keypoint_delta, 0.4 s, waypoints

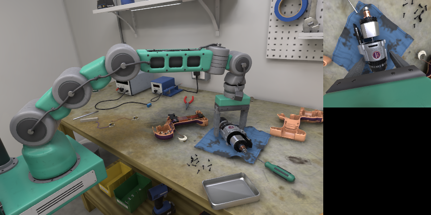R 207 438 704, -9 100 -2, -99 -9 -12, 86. Camera 466, -4 40 91, 99 11 0

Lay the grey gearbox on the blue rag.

R499451492509497481509505537
